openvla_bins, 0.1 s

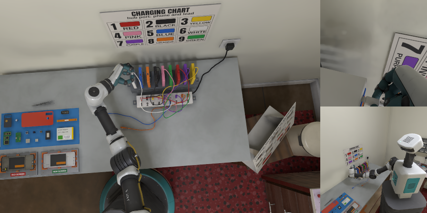R -116 -151 1131, 88 -1 48, -4 -100 6, 0, tips 16 37 105, 19 57 107, 7 45 63, -10 43 56, -22 42 51. Base. Camera 2091, -1 -17 -99

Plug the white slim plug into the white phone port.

128 128 128 128 128 128 0 128 128 128 128 128 128 128 128 128 128 128 128 128 128 128 128 128 128
